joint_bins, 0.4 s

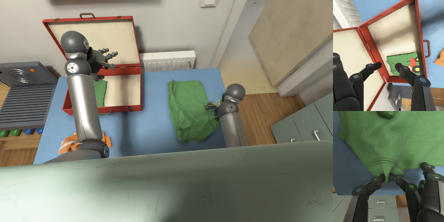R joints -5 4 2 105 29 -100 -35, 423 -305 62, 1 1 -100, 100 7 1, 2, tips 0 -15 145, 23 78 145, 0 5 147, -23 83 144. L joints 20 -1 5 103 -6 -104 -24, 616 252 249, 33 0 -94, -85 43 -30, 30, tips 0 25 145, 23 -103 129, 0 -23 146, -23 -103 129. Torso joints 819. Base. Head -5 64. Camera 116 -5 804, 44 -4 -90, -8 -100 0

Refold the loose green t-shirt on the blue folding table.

132 178 61 137 129 124 192 0 128 128 128 128 128 128 128 128 128 128 128 128 128 128 128 128 128 128 128 61 128 128 128 128 128 128 128 128 128 128 128 128 128 128 128 128 128 128
